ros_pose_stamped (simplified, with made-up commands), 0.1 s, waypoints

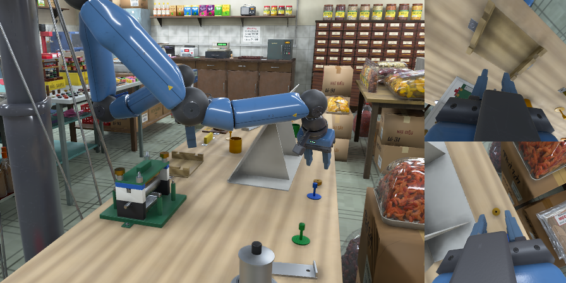R 707 -205 902, 35 35 -87, 69 -73 -1, 43. L 369 43 913, 10 -6 -99, 12 99 -5, 34. Base. Camera 139 -1156 1273, 23 93 -28, 97 -24 1
right_pose: {position: {x: 0.7072, y: -0.2050, z: 0.9022}, orientation: {x: -0.898, y: -0.356, z: -0.236, w: 0.102}}
right_gripper: {position: 0.0427}
left_pose: {position: {x: 0.3689, y: 0.0428, z: 0.9133}, orientation: {x: 0.061, y: 0.996, z: -0.028, w: 0.052}}
left_gripper: {position: 0.0337}
base: {forward: 0.0000, left: 0.0000, turn_left: 0.000}

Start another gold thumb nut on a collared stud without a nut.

right_pose: {position: {x: 0.7096, y: -0.2024, z: 0.9008}, orientation: {x: -0.894, y: -0.363, z: -0.243, w: 0.100}}
left_pose: {position: {x: 0.3689, y: 0.0426, z: 0.9133}, orientation: {x: 0.061, y: 0.996, z: -0.026, w: 0.051}}
base: {forward: -0.0003, left: 0.0000, turn_left: 0.000}
